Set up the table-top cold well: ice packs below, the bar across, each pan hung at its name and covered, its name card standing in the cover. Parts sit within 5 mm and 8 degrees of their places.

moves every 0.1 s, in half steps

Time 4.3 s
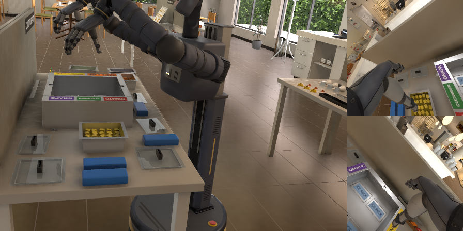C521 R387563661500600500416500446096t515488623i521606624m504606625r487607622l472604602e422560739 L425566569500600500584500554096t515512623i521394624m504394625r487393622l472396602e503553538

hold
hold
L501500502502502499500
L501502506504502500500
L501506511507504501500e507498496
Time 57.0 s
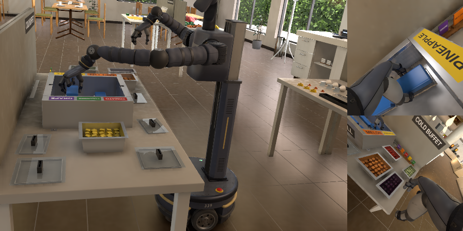C521 R455593823500600500412500453066t515506624i524587625m506588625r490540566l478539560e526580886 L388635662501600500597499526050t515487624i524422625m506422625r489457556l478458551e491584652

L502512499
hold
hold
hold
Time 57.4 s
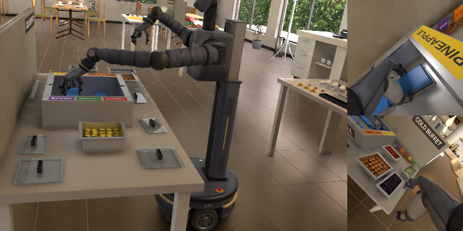C521 R455593823500600500412500453066t515506624i524587625m506588625r490540566l478539560e526580886 L389637662501600500597499526050t515487624i524422625m506422625r489457556l478458551e491585652

L500500500
L499504498
L498510496497500499500
L499516498
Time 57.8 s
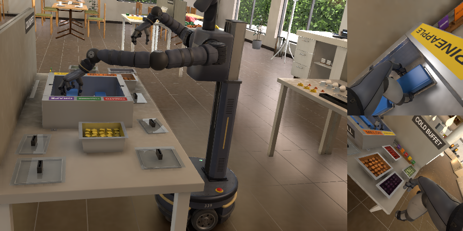C521 R456593823500600500412500453066t515506624i524587625m506588625r490540566l478539560e526580886 L388639661501600499597499526050t515487624i524422625m506422625r489457556l478458551e491586653

L500518500
L500516500
L502512499
hold
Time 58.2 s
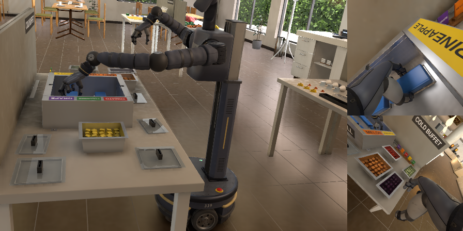C521 R456593823500600500412500453066t515506624i524587625m506588625r490540566l478539560e526580886 L388642661501600499597500526050t515487624i524422625m506422625r489457556l478458551e491587654

hold
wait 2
R501500497499500498500
R501502493495502496500
R502504487490504494500
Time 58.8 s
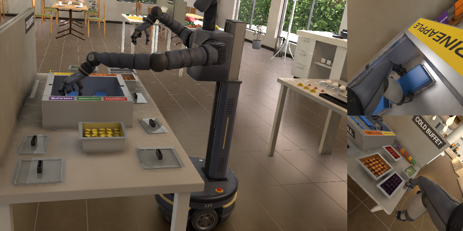C521 R456594822502600499412501453066t515506624i524587625m506588625r490540566l478539560e526580886 L388642661501600499597500526050t515487624i524422625m506422625r489457556l478458551e491588654

R505506479483504489500
R507508471478506485500
R507508467473510480500
R509508461466514475500
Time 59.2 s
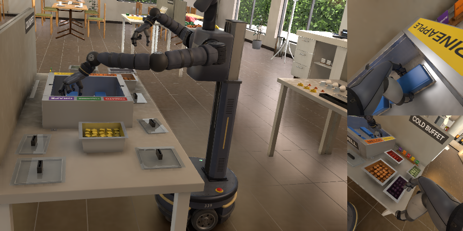C521 R457595816512598483410503458066t515506624i524587625m506588625r490540566l478539560e526580886 L388642661501600499597500526050t515487624i524422625m506422625r489457556l478458551e491588654

R509504457461516469500
R508502452458518464500
R506498449452524458500e498490501
R502490449449528452500e500488500 Le498496501
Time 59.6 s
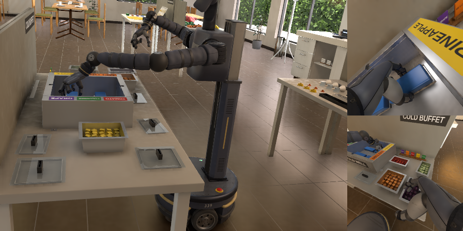C521 R460595804531581451407516468066t515506624i524587625m506588625r490540566l478539560e525579886 L388642661501600499597500526050t516487624i524422625m506422625r489457556l478458551e491587654

R496482450446532447500
R490474451443532444500 L500500500
R481458451438534445500
R473442453435534447500
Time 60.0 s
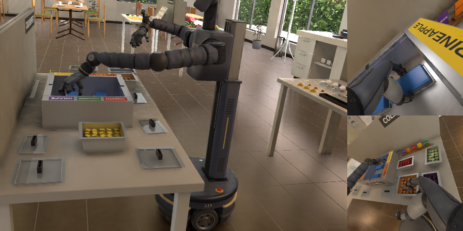C521 R458587792539537416412542477066t515506624i524587625m506588625r490540566l478539560e524578886 L388642661501600499597500526050t515487624i524422625m506422625r489457556l478458551e491587654

R466424457433532452500
R458410464431532456500
R452398474429532457500
R448398487429532457500
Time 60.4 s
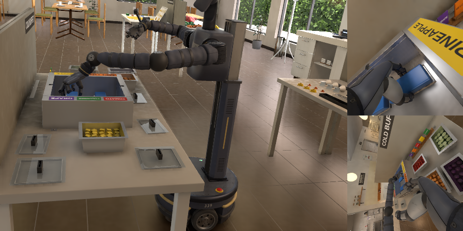C521 R448566784520478404423557471066t515506624i524587625m506588625r490540566l478539560e521577885 L388642661501600499597500526050t515487624i524422625m506422625r489457556l478458551e491587654

R442404502430534454500
R436418516431534448500
R434434524434534445500
R436452528436534441500
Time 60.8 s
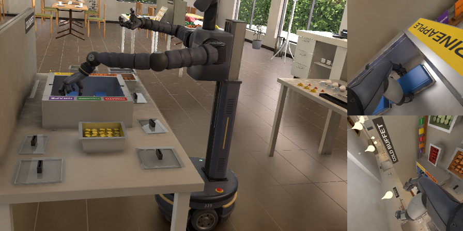C521 R433547788481434428438565457066t515506624i524587625m506588625r490540566l478539560e517577884 L388642661501600499597500526050t515487624i524422625m506422625r489457556l478458551e491587654

R445464525439530442500
R458474516444526442500
R474484507448524442500
R490496499454522441500
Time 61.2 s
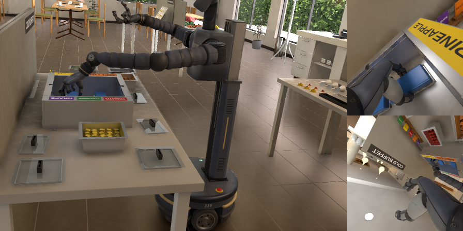C521 R422541793439429466456566439066t515506624i524587625m506588625r490540566l478539560e511576883 L388642661501600499597500526050t515487624i524422625m506422625r489457556l478458551e491587654

R498510496455520438500
R496530502451522431500
R488548511443524424500
R482556517437528425500e466484484
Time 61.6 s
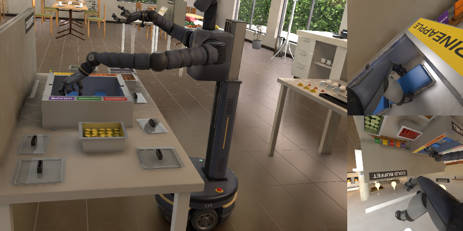C521 R419548795407463500477556421066t515506624i524587625m506587625r490540566l478539560e503574880 L388642661501600499597500526050t515487624i524422625m506422625r489457556l478458551e491587654

R477556521433530431500
R479554520434532440500
R483554518436534444500
R488552516438534447500
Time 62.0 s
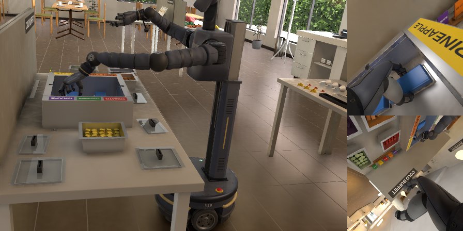C521 R415562801405515529475523406066t515506624i524587625m506587625r490540566l478539560e497572877 L388642661501600499597500526050t515487624i524422625m506422625r489457556l478458551e491587654

R491548509438536449500
R497546506442538452500
R501542502447538456500
R504538500450538459500
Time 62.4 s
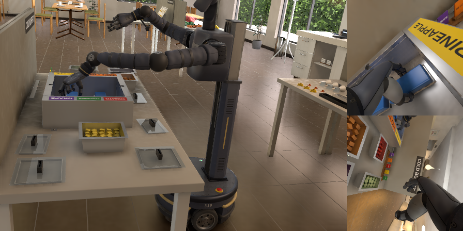C521 R415574802428560535453495412066t515506624i524587625m506587625r490540566l478539560e493572874 L388642661501600499597500526050t515487624i524422625m506422625r489457556l478458551e491587654

R508534498453540459500
R509530495457540462500
R508528493460538467500e483508489
R509524495463536470500e485510490
